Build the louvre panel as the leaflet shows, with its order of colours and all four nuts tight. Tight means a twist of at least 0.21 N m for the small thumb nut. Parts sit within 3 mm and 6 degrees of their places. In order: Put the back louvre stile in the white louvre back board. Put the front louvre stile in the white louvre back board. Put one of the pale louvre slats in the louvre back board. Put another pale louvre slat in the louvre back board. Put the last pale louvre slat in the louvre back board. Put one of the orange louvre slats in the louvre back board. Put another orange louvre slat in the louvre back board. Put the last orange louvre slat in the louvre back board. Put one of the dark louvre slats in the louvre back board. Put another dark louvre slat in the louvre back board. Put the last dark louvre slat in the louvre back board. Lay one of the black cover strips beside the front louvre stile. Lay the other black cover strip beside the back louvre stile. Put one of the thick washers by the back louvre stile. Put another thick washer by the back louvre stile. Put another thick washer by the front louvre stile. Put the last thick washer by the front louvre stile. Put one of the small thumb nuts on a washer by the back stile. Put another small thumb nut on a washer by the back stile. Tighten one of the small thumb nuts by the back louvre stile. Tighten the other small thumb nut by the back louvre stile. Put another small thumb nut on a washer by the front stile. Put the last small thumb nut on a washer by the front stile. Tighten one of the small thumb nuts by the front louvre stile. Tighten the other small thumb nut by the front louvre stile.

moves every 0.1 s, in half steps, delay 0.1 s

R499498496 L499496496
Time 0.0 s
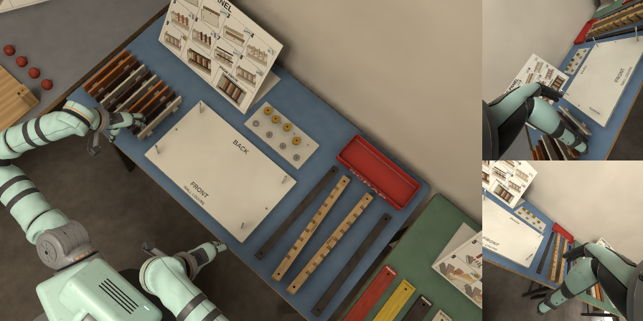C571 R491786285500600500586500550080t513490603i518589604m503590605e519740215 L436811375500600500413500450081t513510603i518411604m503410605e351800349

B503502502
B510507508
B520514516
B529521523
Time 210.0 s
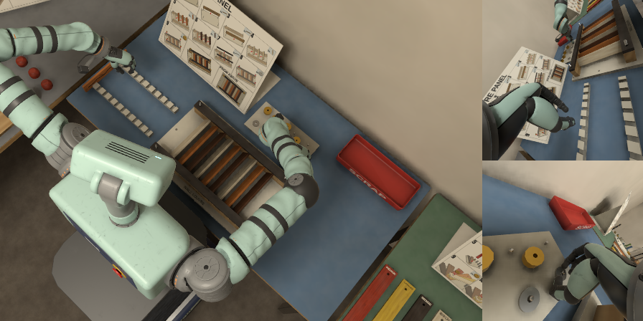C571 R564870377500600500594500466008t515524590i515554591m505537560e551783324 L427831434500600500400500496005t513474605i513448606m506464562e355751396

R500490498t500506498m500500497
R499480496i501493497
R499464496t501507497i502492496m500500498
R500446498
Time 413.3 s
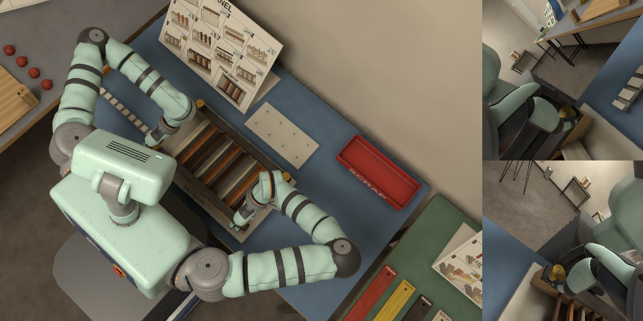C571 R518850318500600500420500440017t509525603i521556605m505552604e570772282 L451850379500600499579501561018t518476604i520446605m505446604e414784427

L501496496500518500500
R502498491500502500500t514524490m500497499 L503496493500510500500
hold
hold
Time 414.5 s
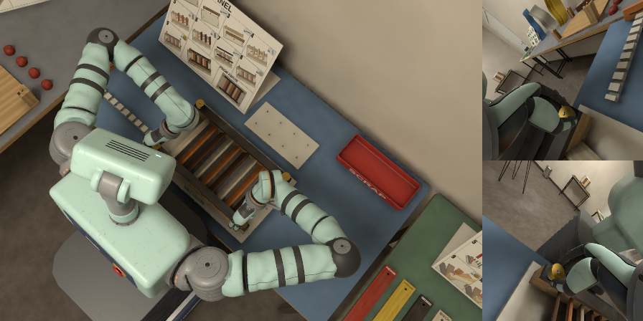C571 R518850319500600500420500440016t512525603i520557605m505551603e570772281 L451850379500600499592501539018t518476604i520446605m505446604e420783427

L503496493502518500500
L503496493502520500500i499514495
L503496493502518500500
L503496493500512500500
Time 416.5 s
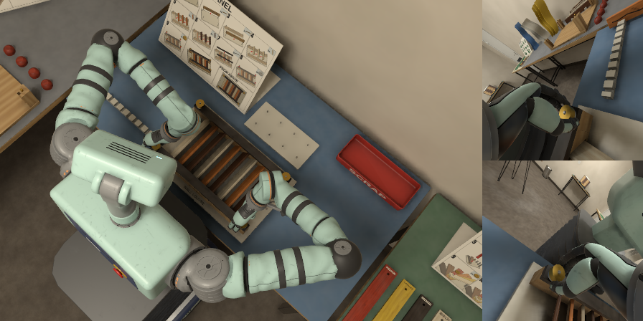C571 R518850318500600500419500441024t511521604i520560605m505554604e570772282 L451850379499600499597501525025t518479604i522442606m505441605e423783426

Rt501494500i500502500m500508501 Lt496505500i499495499
Rt500498501m500502501 Li499499500
Rt500501501 Lt499500500
hold
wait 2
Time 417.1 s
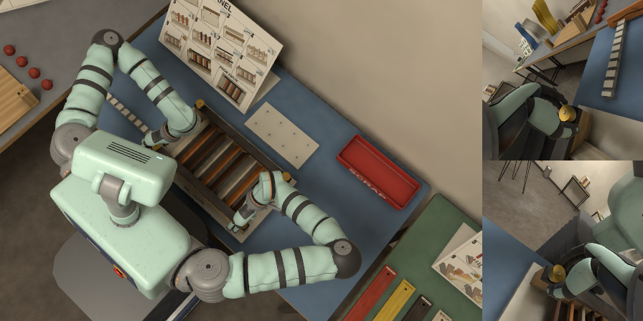C571 R518850318500600500420500440039t513513605i520565605m505565605e570772282 L451850379499600499597501526038t513486604i520435605m505435605e423783426

hold
R496498501
hold
hold
hold
Rt500498500i500502500m500502500
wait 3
R498494498
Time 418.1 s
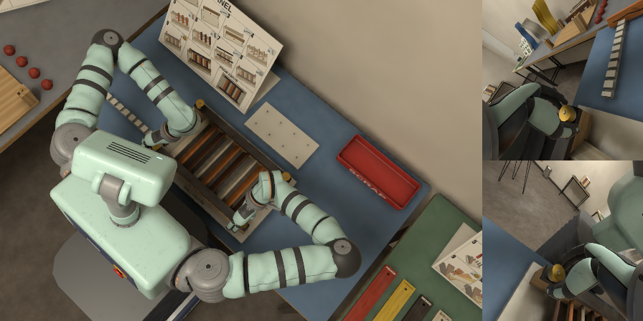C571 R518850318500600500420500440041t513512605i520566605m505566605e570772282 L451850379499600499597501526038t513486604i520435605m505435605e423783426

R499484496
R499476496
R499474496
R500480498500492500500
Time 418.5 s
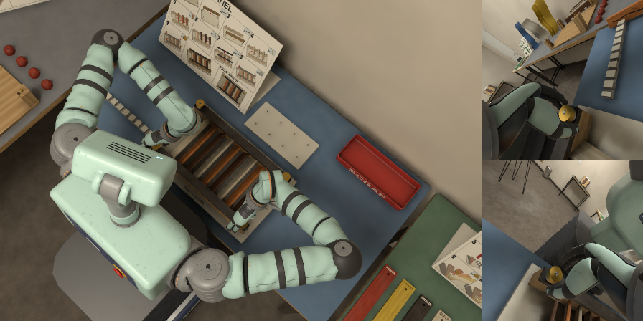C571 R518847318500600500420500440042t513512605i520566605m505566605e570771281 L451850379499600499597501526038t513486604i520435605m505435605e423783426

R498488500500470500500
R498496500500444500500
R498498500500422500500
R498498500500408500500
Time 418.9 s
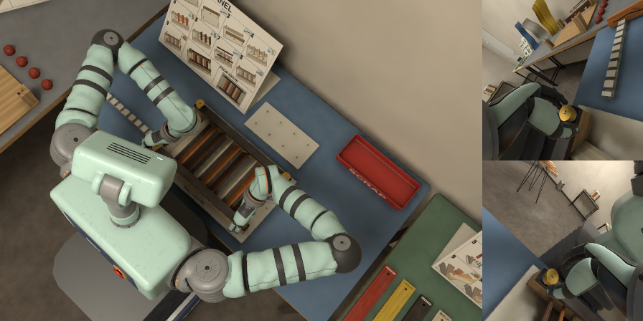C571 R518845318500600500436500423042t513512605i520566605m505566605e569769287 L451850378499600499597501526038t513486604i520435605m505435605e423783426

R498496498500404498500
R497496496500402498500e460462584
R498496498500402500500
R498496498500402500500
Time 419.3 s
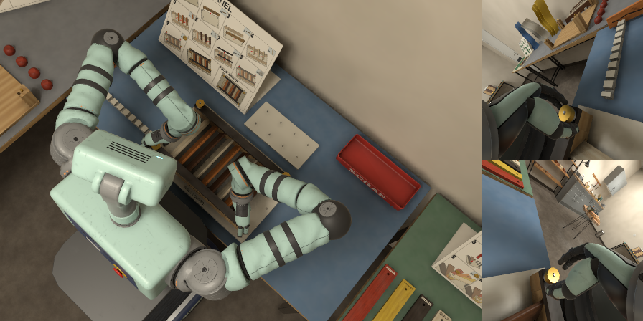C571 R518845318500600500494500400042t513512605i520566605m505566605e562762305 L451850379499600499597501526038t513486604i520435605m505435605e423783426

R498498498500404498500
R500498498500410498500
R500496498500428500500
R498496498500450500500
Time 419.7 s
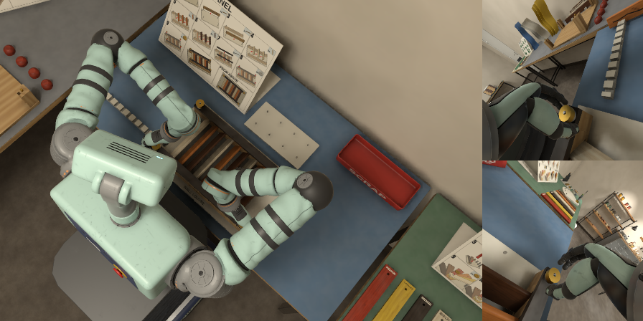C571 R518845318500600500570500429042t513512605i520566605m505566605e551754318 L451850379499600499597501526038t513486604i520435605m505435605e423783426

R500498498502476500500
hold
hold
hold
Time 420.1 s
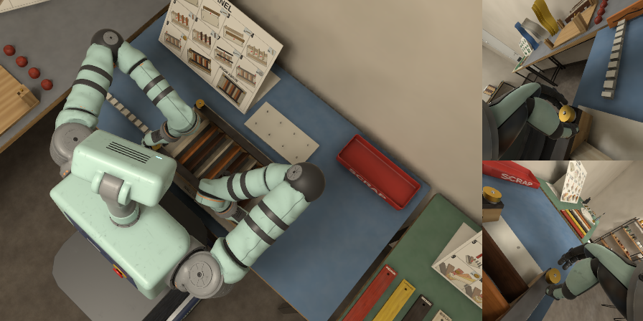C571 R518845318500600500585500447042t513512605i520566605m505566605e547752321 L451850379499600499597501526038t513486604i520435605m505435605e423783426

hold
R501502494
R502508491
R503512493
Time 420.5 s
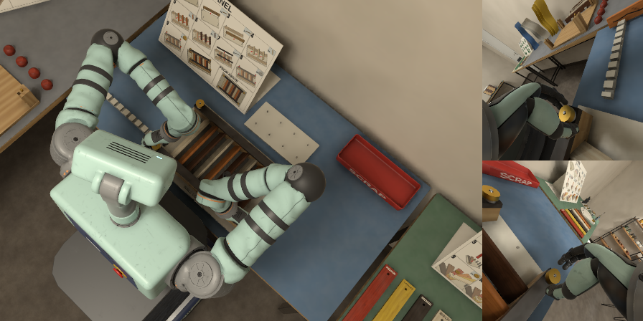C571 R518846318500600500584500446042t513512605i520566605m505566605e548752321 L451850379499600499597501526038t513486604i520435605m505435605e423783426

R502514498
R500514498
R498512498
R498506498
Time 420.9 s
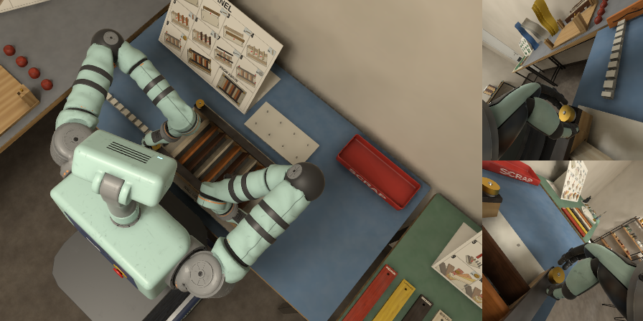C571 R518849317500600500584500446042t513512605i520566605m505566605e548755322 L451850379499600499597501526038t513486604i520435605m505435605e423783426

hold
hold
R500498498498500500500t500503500i500497500m500497500
Rt500509500i500492500m500492500
Rt500506500i500493500m500493500
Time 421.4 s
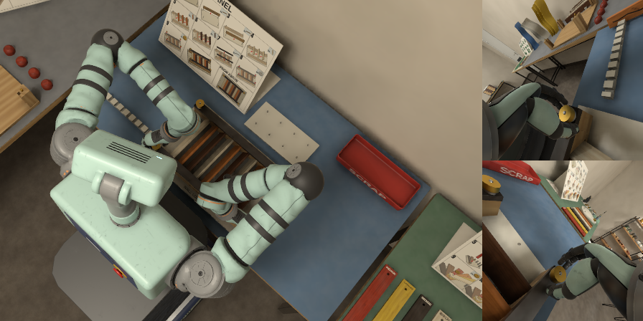C571 R518850317500600500584500446041t513512605i520566605m505566605e548756323 L451850379499600499597501526038t513486604i520435605m505435605e423783426

Rt500506499i500498500m500498499
Rt500502500i500499500m500498500
Rt500504500i500496500m500495500
Rm500496500
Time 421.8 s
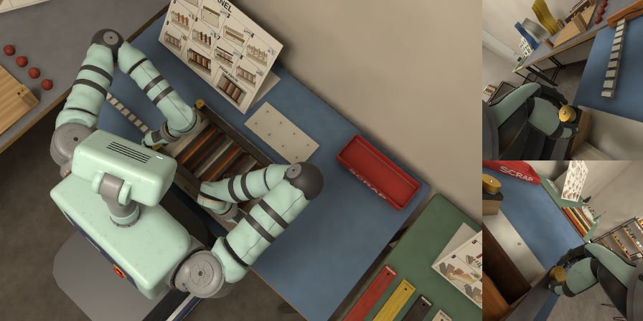C571 R518850317500600499584500446028t513520604i520560605m505560605e548756323 L451850379499600499597501526038t513486604i520435605m505435605e423783426

Rt500504500i500495500m500496500
Rt500505499i500499500m500499500
Rt500509498i500498499m500497499
Rt501512496i499497498m500497498
Rt501511497i499496499m500496498
Rt501513497i499494499m500494499
Rt501514496i500493499m500494498
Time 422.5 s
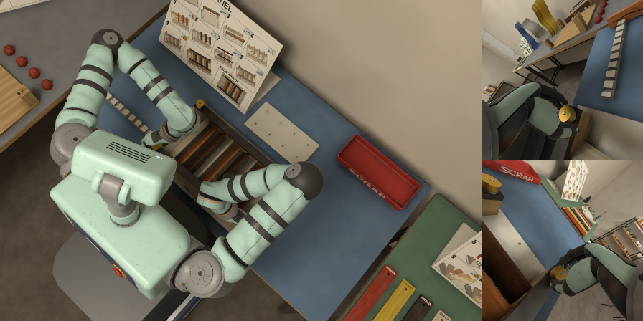C571 R518850317500600499584500446020t513523604i519556605m505555605e548756323 L451850379499600499597501526038t513486604i520435605m505435605e423783426

Rt502516496i499492498m500493498
Rt502519494i499491498m500492497
Rt503525491i498488497m500489496
R502496498502504500500t503526490i499488496m500489495
R500496498502526500500t504527489i499487495m499488495
R500498498500548500500i498487496
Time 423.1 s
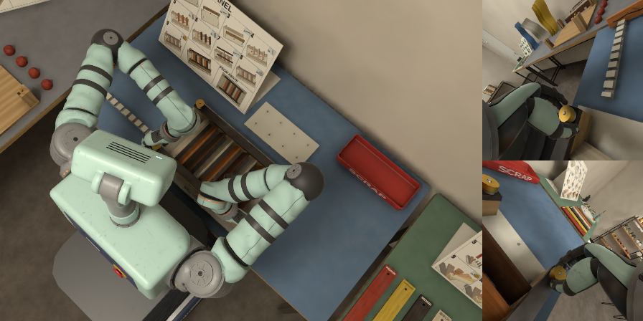C571 R518850317500600500582500443019t512523604i520555605m506554605e548756323 L451850379499600499597501526038t513486604i520435605m505435605e423783426

R502498498500558500500m499488495
R499496496500554500500
R499496496500534500500t510527490i498489496
hold
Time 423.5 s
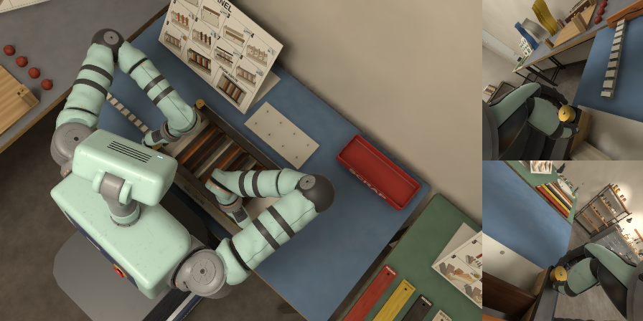C571 R519850318500600500554500416018t506524604i520554605m505555605e554760317 L451850379499600499597501526038t513486604i520435605m505435605e423783426

Rt514527489m499487494
hold
R497496496500504500500t515528489
R497496496500520500500
